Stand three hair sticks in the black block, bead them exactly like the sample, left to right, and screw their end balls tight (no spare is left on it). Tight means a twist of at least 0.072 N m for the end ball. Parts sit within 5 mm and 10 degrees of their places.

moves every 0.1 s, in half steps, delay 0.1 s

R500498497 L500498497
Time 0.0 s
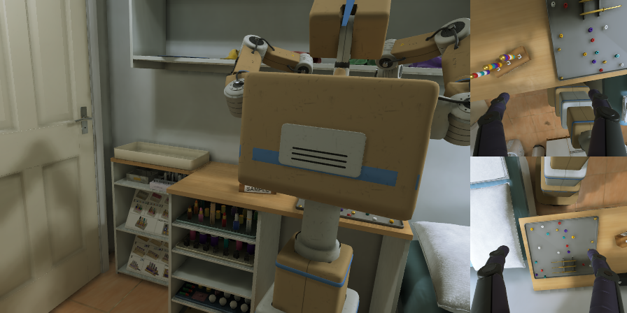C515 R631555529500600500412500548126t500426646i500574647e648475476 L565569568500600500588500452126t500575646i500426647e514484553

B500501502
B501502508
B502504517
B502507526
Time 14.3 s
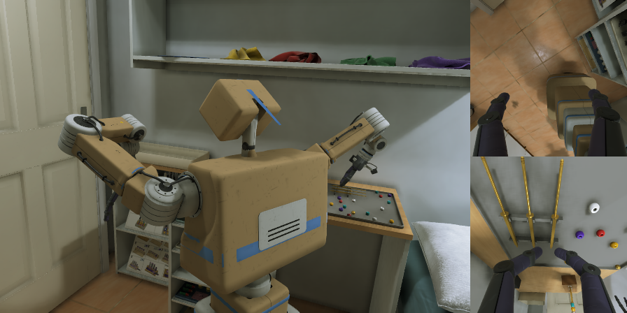C515 R630622594455588517466500406019t500482646i500517646e626543533 L412627507500600500577500564126t500575646i500426647e399550457

R511530485
R505524493
R502518496499500499500
R500508497
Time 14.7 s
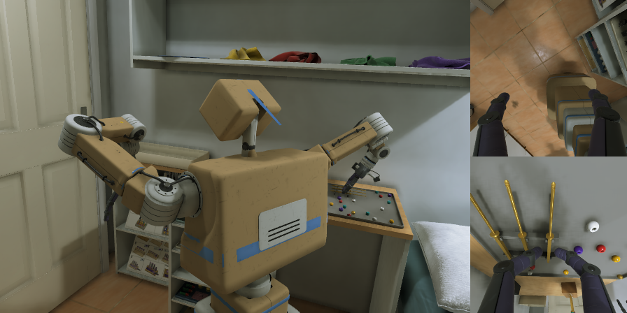C515 R632628593455588517465500406019t500482646i500517646e628547533 L412627507500600500577500564126t500575646i500426647e399550457

hold
hold
Rt500506500i500496500
hold
Rt500506500i500495500
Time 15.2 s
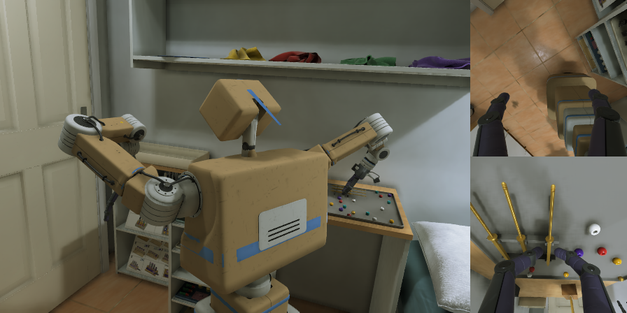C515 R632629593455588517465500406013t500486646i500515646e628547533 L412627507500600500577500564126t500575646i500426647e399550457

Rt500506500i500495500
Rt500506500i500495500
Rt500506500i500495500
Rt500501500i500499500
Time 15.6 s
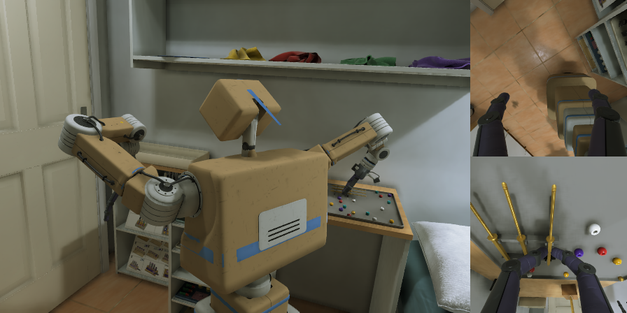C515 R632629593455588517465500406003t500492647i500511647e628547533 L412627507500600500577500564126t500575646i500426647e399550457

Rt500506497i500491496
Rt500512493i500482491
Rt500517491i500476487
Ri500477488
hold
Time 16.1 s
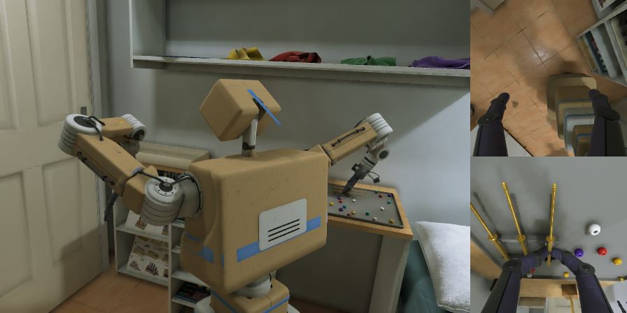C515 R632629593455588517465500406000t500493646i500509646e628547533 L412627507500600500577500564126t500575646i500426647e399550457

hold
R500482497
R497464500501498499500
R481444514505492490500
R461434535510484478500
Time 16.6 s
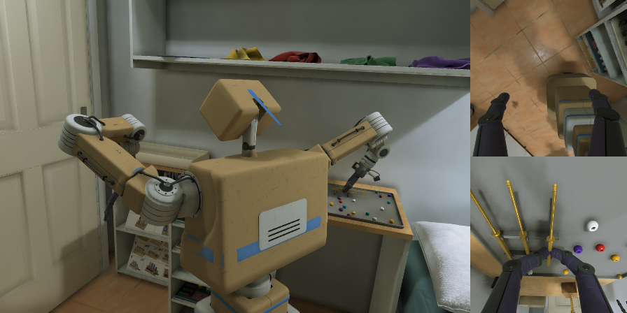C515 R631624593456588517466501406000t500493646i500509646e625543532 L412627507500600500577500564126t500575646i500426647e399550457

R440444556516474467500
R424462571519466459500
R416472577521462454500e456462531
R418472576523464453500e464476535
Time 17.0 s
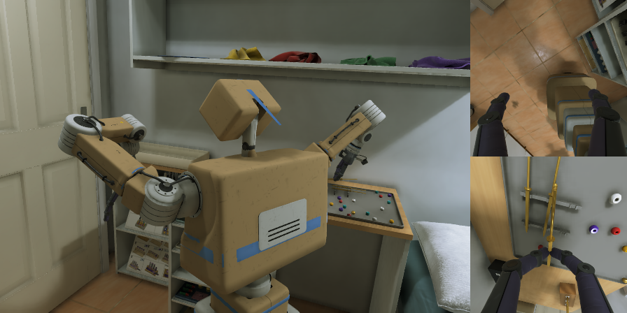C515 R619615606476595520488518402000t500493646i500509646e616533536 L412627507500600500577500564126t500575646i500426647e399550457

R418472576523464453500e469488544
R418474576523462453500e467496553
R419474575524462455500e463500560
R419474575524464455500e455502567
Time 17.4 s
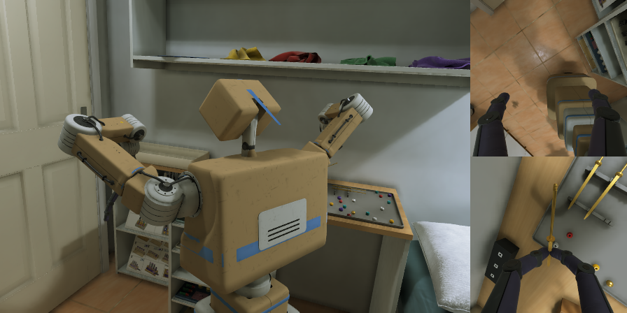C515 R602610623502595532523531408000t500493646i500509646e609531547 L412627507500600500577500564126t500575646i500426647e399550457

R419474575524464455500e445504570
R419476575524462455500e435506571
R418474573523462453500e428508569
R419474572524464455500e425514566
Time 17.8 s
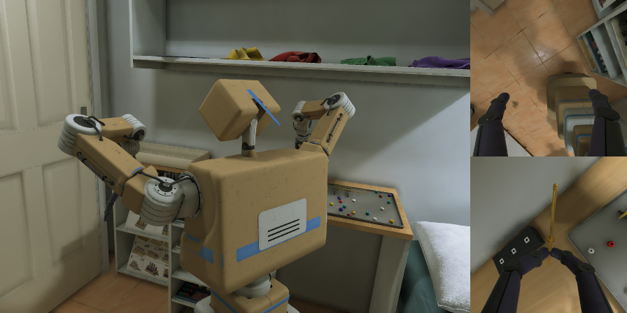C515 R586605639521584550557531424000t500493646i500509646e596531561 L412627507500600500577500564126t500575646i500426647e399550457

R419476575524462455500e423520564
R421478573522462456500e424526557
R422480575522464456500e426532552
R423486573522466459500e431540548
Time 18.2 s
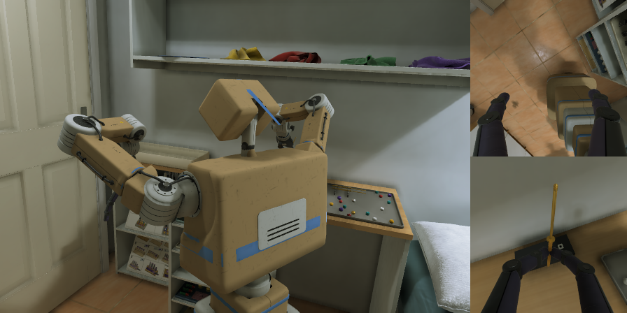C515 R569601656531566568583517446000t500493646i500509646e580536572 L412627507500600500577500564126t500575646i500426647e399550457

R437502559519470464500e448544544
R455516540514476471500e470544535
R478520520511484482500e487536525
R494518505e498526515
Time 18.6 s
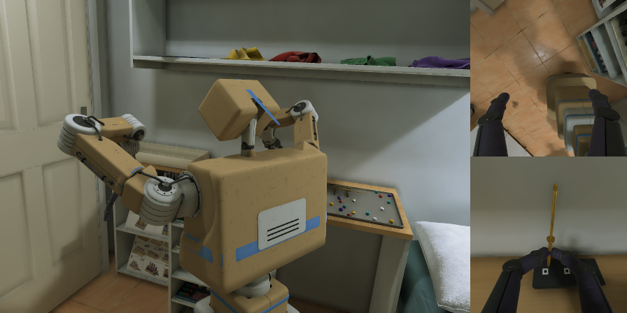C515 R557602668531550581593500465000t500493646i500509646e573544580 L412627507500600500577500564126t500575646i500426647e399550456

R500510497e504518510
Re501512507
R500498497
hold
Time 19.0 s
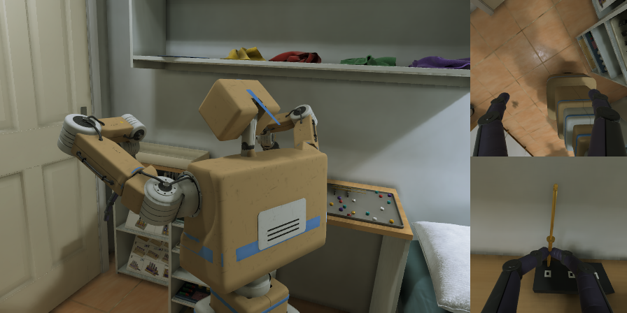C515 R557605668530548582594500466000t500493646i500509646e574547581 L412627507500600500577500564126t500575646i500426647e399550456

hold
hold
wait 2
R498498491501500499500
R497502487
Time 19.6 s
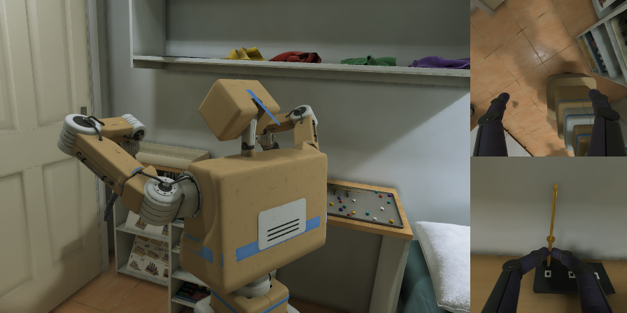C515 R557605668530548582594500466000t500493646i500509646e574547581 L412627507500600500577500564126t500575646i500426647e399550456

R495508486503502497500
R498512489
R499514493
R502512496
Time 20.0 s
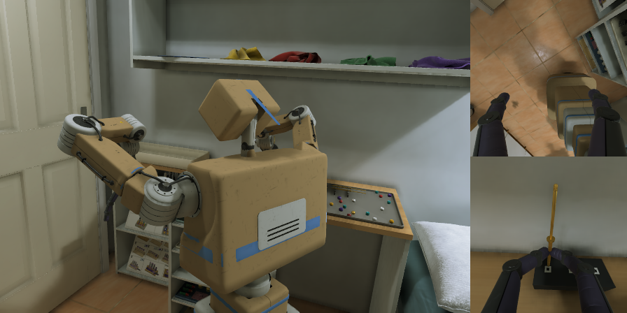C515 R556608666531547583594499465000t500493646i500509646e573548581 L412627507500600500577500564126t500575646i500426647e399550457

R500512497
R500510497
R499510496
R499508496
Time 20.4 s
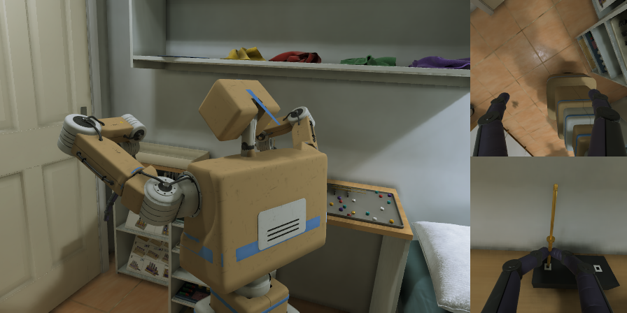C515 R557611666531547583594499465000t500493646i500509646e572549582 L412627507500600500577500564126t500575646i500426647e399550456

R500504497
hold
hold
hold
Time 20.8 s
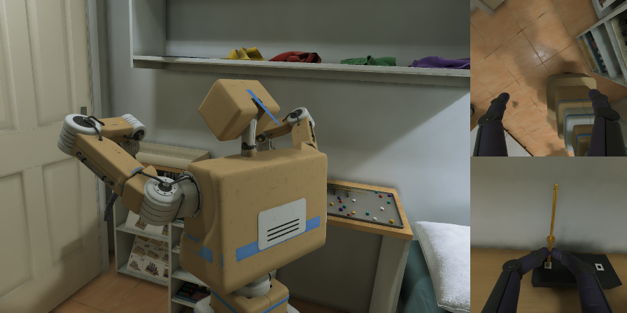C515 R557612666531547583594499465000t500493646i500509646e572549582 L412627507500600500577500564126t500575646i500426647e399550456

hold
R499502496
R499510496
R499516496501498501500
R500518497
R500516497500500500500
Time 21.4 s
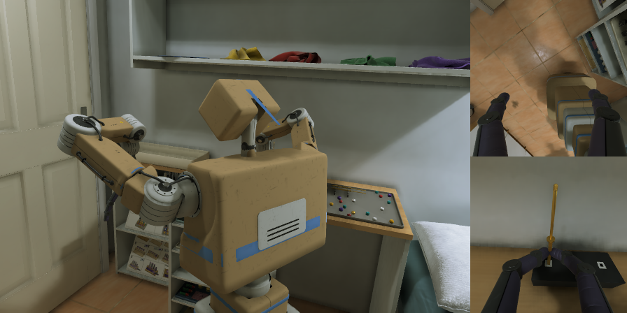C515 R556615666530547583594500466000t500493646i500509646e572551583 L412627507500600500577500564126t500575646i500426647e399550456

R500512497
hold
hold
hold
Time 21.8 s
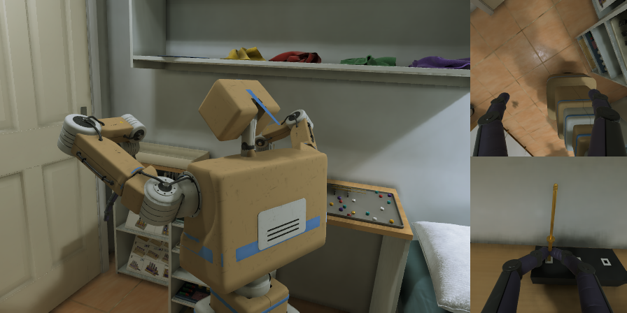C515 R556618666530547583594500466000t500493646i500509646e571552584 L412627507500600500577500564126t500575646i500426647e399550456

hold
Rt500511494i500482491
Rt500504498i500494497
Rt500499500i500501500
Rt500497500i500503500
Rt500495500i500505500
